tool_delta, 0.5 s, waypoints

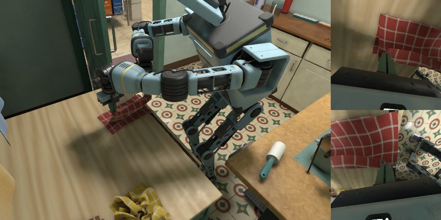R -68 712 903, 3 98 -20, 60 14 78, 2. L -220 709 760, 0 100 1, 72 -1 70, 2. Base. Camera 974, 3 68 74, 100 -4 0

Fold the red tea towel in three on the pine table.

R494500500500500500498 L495500500500500500498 B500500500
